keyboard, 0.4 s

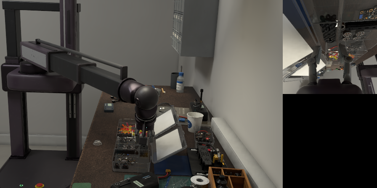R 29 459 1112, 1 88 47, -100 0 2, 34. Camera 509, 1 26 97, 100 -4 0

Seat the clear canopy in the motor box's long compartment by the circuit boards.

> r14
